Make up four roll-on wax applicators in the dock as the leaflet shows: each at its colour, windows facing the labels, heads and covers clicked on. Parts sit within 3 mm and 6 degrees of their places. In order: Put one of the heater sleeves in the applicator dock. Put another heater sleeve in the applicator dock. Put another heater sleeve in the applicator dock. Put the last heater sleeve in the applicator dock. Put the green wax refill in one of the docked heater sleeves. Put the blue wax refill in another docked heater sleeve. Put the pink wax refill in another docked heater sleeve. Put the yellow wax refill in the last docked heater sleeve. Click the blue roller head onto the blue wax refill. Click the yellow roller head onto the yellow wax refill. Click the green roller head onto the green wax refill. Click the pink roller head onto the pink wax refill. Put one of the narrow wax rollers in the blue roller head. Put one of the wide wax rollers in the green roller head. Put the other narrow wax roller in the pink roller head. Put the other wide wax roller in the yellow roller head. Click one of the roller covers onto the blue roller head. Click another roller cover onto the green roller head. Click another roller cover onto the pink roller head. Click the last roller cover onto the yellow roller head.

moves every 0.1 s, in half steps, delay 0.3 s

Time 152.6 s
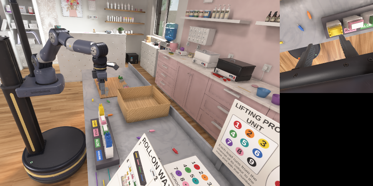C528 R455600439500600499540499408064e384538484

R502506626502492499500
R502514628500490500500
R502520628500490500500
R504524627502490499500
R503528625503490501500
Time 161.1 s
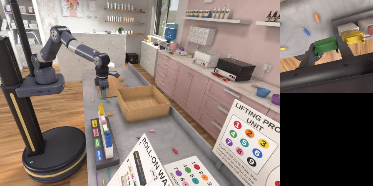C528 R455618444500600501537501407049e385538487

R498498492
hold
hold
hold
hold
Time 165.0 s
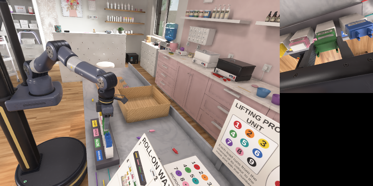C528 R469624390493600497536500407049e404549437

R498508501
R498508501
R496510502
R496510502
R498510501
R498510501
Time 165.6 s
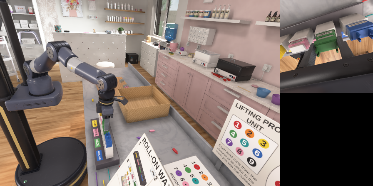C528 R469626390493600497536500407049e404550437

R496514502
R496518502
R498520501
R498524501
R496524502
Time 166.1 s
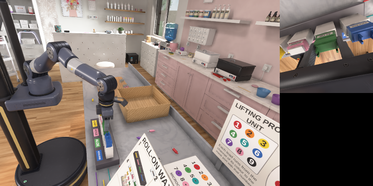C528 R469628390494600497536500407049e404550437

hold
hold
R498508501
R498498501499500503511
hold
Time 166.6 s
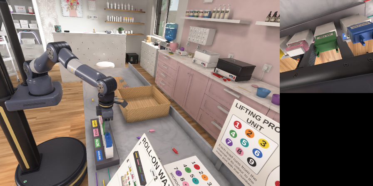C528 R469629390494600497536500407049e404551437

R498496501
hold
R498492501
R499470503
R499442503500498500500
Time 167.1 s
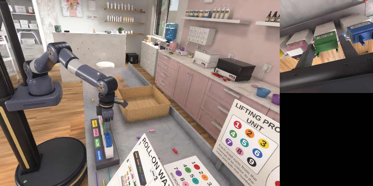C528 R469629390493600497536500407060e405551437

R499414507502492499500
R500400518502486499500
R504428558499480498500
R509468600499476498504
R508496621500474500500
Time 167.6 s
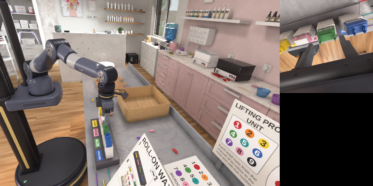C528 R469615391493600497539500408060e403547438

R509510623502472499500
R508514621502468499500
R509514623502466499500
R509514623502466499500
R510516620502464499500
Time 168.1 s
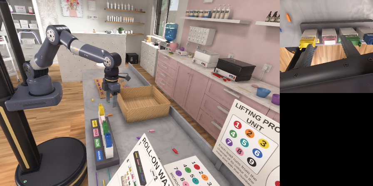C528 R471610419495600496561500420064e399533452

R510516620502462499500
R509516623502462499500
R508514621504462498500
R508514621504460498500
R508516621502460499500
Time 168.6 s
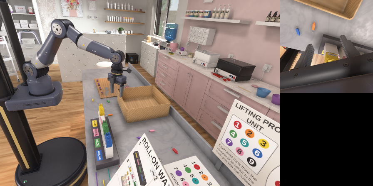C528 R474615453497600495584500446064e399527468

R509516623502460499500
R508516621503460501500
R510516620504460500500
R509516618504462500500
R508514621502462499500
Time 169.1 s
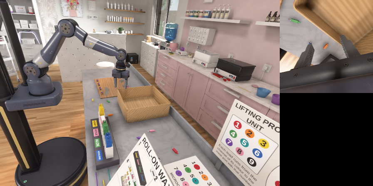C528 R477619486499600496598500481064e400526483

R508516621502464499500
R508516621502464499500
R507516619503466501500
R507516619503468501500
R510520620504470498500
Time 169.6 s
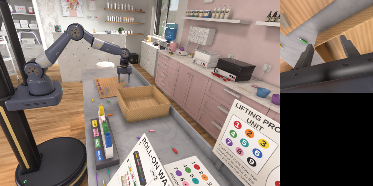C528 R479624520500600498598500518064e404533499

R508526616502474499500
R505548593503476501500
R504570567503478501500
R501570533502486499500
R500556509502492499500
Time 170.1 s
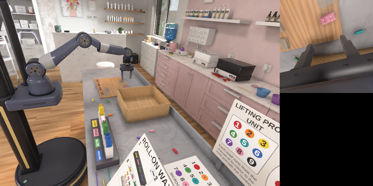C528 R482630552500600499590501545064e408547515

R499530498
hold
hold
hold
hold
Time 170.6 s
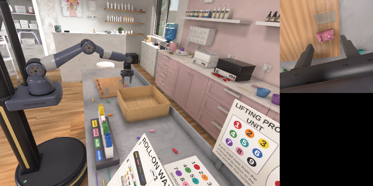C528 R482645559499600500585501553064e412559521

hold
R498498496
R499498494
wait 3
R495518498
R493538499
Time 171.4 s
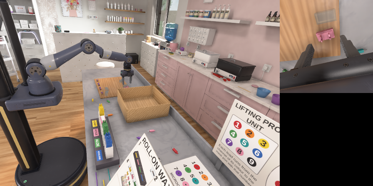C528 R482645558500600500585500553064e412559521

R495552498
R496554497
R496544497
R499528498
R499514498
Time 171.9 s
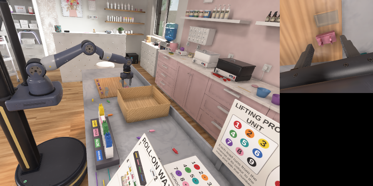C528 R481652558500600500585500553064e413562522

hold
hold
R499496498500502500474
hold
hold
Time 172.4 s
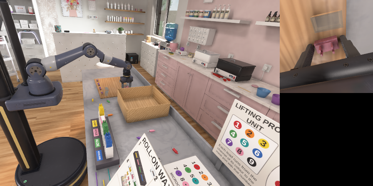C528 R481659558500600500585500553064e414566522

hold
hold
hold
hold
hold
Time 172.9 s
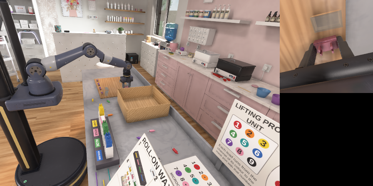C528 R481659558500600500585501553049e414566522

R499470498500502500500
R499438494500506500500
R495410476502514499500
R492396451500522500500
R491396427500526500500
R487412410500530500500
R485426396500534500500
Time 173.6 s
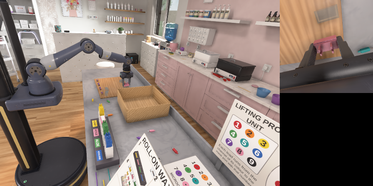C528 R481645555500600500589500546049e412558520

R484438390498536501500
R483448384499538503500
R482456382499540503500
R483462379500542500500
R482466377500544500500
